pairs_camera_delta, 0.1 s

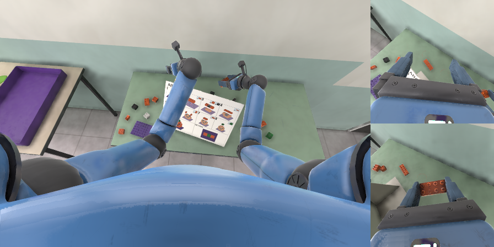R 231 -250 862, -45 -30 84, 81 -53 24, 62. L -37 -282 729, -26 -39 89, 94 -31 14, 94. Base. Camera 891, 0 -41 -91

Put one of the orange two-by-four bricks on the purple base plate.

R: position x=+0 y=+0 z=+0 grip=-10 | L: position x=+0 y=+0 z=+0 | base forward=+2 left=+2 turn_left=+0.6
